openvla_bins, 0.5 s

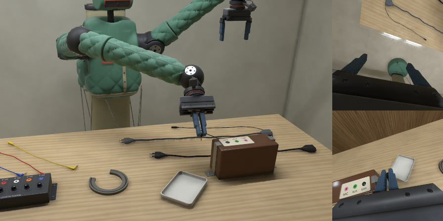R 110 67 980, 11 87 -48, -99 5 -15, 7. L 297 -319 1373, -2 92 39, -95 10 -30, 110. Camera 594, 2 -92 -39

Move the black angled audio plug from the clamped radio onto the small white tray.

93 195 97 125 140 133 0 128 129 127 128 128 128 255
